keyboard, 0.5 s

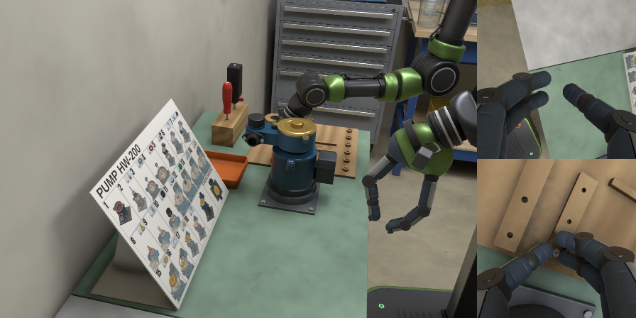R 168 715 1199, 14 95 27, 94 -22 28, 4, tips 0 -13 146, 12 8 146, -12 9 147. L 233 447 569, -36 91 -23, -83 -20 51, 13, tips 0 15 145, 12 -14 147, -12 -15 147. Base. Camera 740, 1 52 85, 100 -2 0

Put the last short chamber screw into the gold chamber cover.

R> r4 x3 L> x1
